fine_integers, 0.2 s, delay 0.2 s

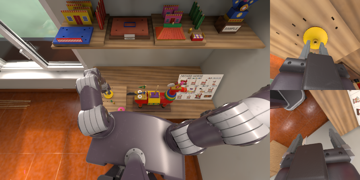R 217 -424 321, 2 -1 -100, 93 -36 2, 94. L 425 378 82, 0 0 -100, 64 -77 0, 34. Base. Camera 5 10 1072, 45 8 -89, 17 -99 0
21742,-42430,32130,25761,17686,131,9400,42503,37827,8245,29504,10725,48,3360,0,0,0

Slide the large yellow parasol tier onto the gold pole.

21759,-42413,32136,25766,17690,136,9400,42657,37735,6256,29496,10725,77,3360,4,-3,1
